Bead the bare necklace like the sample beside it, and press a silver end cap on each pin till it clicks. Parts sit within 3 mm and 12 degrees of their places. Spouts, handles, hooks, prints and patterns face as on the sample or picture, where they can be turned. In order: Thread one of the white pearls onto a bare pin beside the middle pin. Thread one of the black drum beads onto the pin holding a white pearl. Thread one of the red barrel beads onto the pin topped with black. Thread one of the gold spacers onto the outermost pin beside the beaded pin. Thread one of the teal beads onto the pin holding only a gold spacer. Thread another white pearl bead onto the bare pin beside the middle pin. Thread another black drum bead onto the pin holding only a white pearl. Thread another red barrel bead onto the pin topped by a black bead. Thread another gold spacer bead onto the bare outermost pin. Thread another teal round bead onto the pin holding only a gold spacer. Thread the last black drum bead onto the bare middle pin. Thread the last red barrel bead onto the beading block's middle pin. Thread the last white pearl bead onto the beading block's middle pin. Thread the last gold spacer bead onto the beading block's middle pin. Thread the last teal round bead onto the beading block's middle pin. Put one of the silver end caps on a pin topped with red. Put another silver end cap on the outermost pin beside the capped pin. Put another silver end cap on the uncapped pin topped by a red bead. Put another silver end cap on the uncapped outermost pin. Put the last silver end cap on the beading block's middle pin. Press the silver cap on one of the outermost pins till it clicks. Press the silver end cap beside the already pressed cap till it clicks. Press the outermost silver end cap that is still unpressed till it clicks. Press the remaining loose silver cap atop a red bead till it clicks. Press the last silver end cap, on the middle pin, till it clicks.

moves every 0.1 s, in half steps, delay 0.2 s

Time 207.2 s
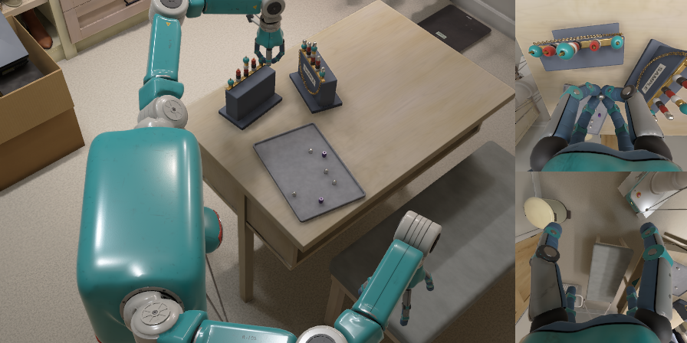C552 R573805408500600500490500600126t500427623i572500623m500572623r428500623e529765351 L505829615500600500505500600008t500510623i511500623m500489623r489500623e440763585

L465494525501488502500
L479498512501492502500
L491500504500494500500
L496500502
L498500501
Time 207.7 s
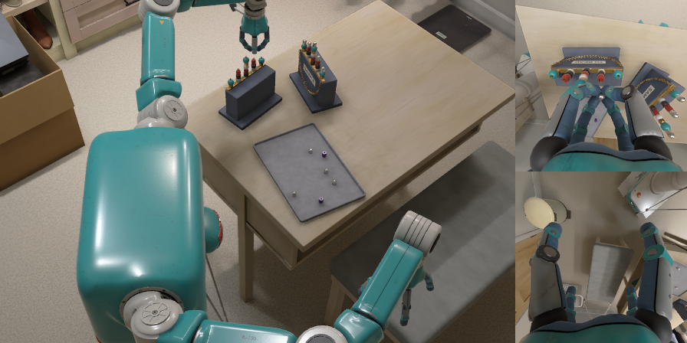C552 R573805408500600500490500600126t500427623i572500623m500572623r428500623e529765351 L497827621499600500497500600008t500510623i511500623m500489623r489500623e436761584

hold
hold
hold
L498514501
L498530501
L500530500
